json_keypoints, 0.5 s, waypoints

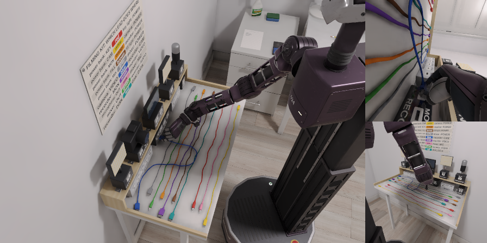R 552 -257 824, 81 -20 -55, 34 93 16, 2, tips 15 34 103, 12 59 107, 6 38 53, -9 35 48, -18 34 44. Base. Camera 633 627 2048, -12 -61 -78, -98 19 0
{"arm": {"points": [454.3, -233.4, 890.0, 547.8, -267.5, 822.1, 555.2, -247.2, 825.7], "thumb": [15.1, 33.9, 102.6], "index": [12.5, 59.0, 107.3], "middle": [5.6, 37.7, 52.7], "ring": [-8.6, 34.5, 47.8], "little": [-18.2, 34.1, 43.8]}, "base": [0.0, 0.0, 0.000]}

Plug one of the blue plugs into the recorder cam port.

{"arm": {"points": [445.7, -228.0, 890.5, 539.3, -261.9, 822.8, 546.2, -243.4, 826.0], "thumb": [14.1, 60.4, 87.5], "index": [19.9, 15.5, 84.8], "middle": [5.6, 37.1, 53.4], "ring": [-8.7, 35.0, 47.3], "little": [-18.1, 35.1, 42.9]}, "base": [0.1, 0.0, 0.000]}
